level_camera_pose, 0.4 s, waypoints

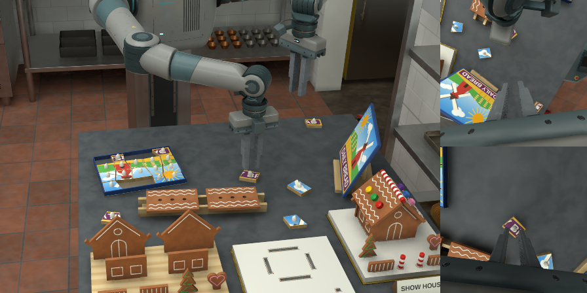R 117 996 1545, 0 100 0, 94 0 34, 22. L 243 809 1651, 0 100 0, -68 0 74, 22. Base. Camera 1048, 2 52 85, 100 -3 0
R529749636500600500594500534022 L561702663500600500432500574022 B500500500

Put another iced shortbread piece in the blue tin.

R529755637
